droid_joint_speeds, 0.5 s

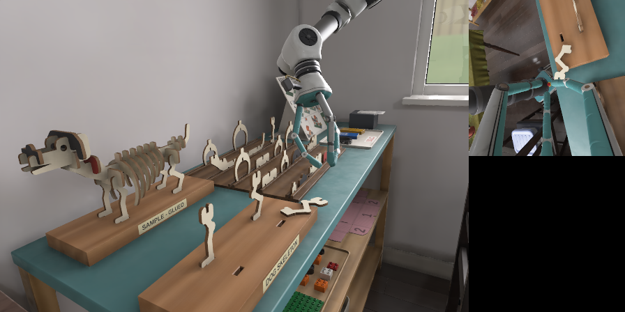R joints 63 78 -101 113 -74 49 -83, 308 -201 122, -11 52 -85, 16 -83 -53, 22, tips 0 -18 199, 15 8 200, -15 9 200. Torso joints 516. Base. Camera 471 459 342, 6 -95 -29, -100 -4 -5

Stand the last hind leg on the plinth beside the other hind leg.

[-0.40, -0.04, 0.02, -0.36, 0.96, 0.09, -1.09, 0.87, 0.000, 0.000, 0.000, 0.000, 0.000, 0.000, 0.000, 0.000, 0.000, 0.000, 0.000, 0.000, 0.000]
